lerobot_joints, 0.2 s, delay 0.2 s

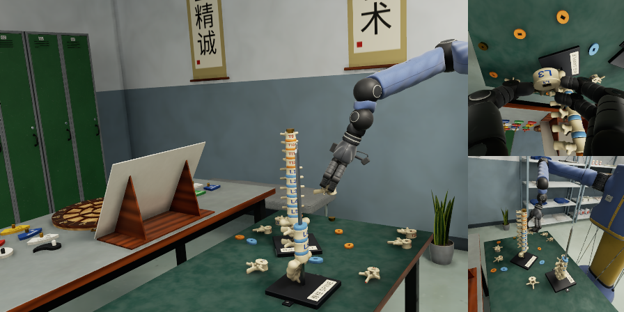R joints 104 54 -112 126 -58 -19 51, 716 -215 195, 41 19 -89, -30 95 6, 38, tips 0 -31 158, 15 32 160, -15 26 158. Torso joints 644. Base. Camera 56 1116 596, 62 -77 -18, -79 -61 -7
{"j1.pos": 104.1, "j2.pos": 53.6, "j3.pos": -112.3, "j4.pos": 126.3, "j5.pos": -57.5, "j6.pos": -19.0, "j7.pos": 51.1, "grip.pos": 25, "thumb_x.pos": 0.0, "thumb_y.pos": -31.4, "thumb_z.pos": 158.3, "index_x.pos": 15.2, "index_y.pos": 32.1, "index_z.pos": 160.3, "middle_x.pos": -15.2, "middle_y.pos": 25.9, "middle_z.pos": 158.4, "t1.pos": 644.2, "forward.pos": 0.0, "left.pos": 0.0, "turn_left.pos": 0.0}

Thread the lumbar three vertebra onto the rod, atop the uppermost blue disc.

{"j1.pos": 111.5, "j2.pos": 43.7, "j3.pos": -109.0, "j4.pos": 131.2, "j5.pos": -69.3, "j6.pos": -16.0, "j7.pos": 75.4, "grip.pos": 15, "thumb_x.pos": 0.0, "thumb_y.pos": -28.2, "thumb_z.pos": 157.5, "index_x.pos": 15.2, "index_y.pos": 25.3, "index_z.pos": 158.3, "middle_x.pos": -15.2, "middle_y.pos": 26.3, "middle_z.pos": 158.5, "t1.pos": 644.4, "forward.pos": 0.0, "left.pos": 0.0, "turn_left.pos": 0.0}
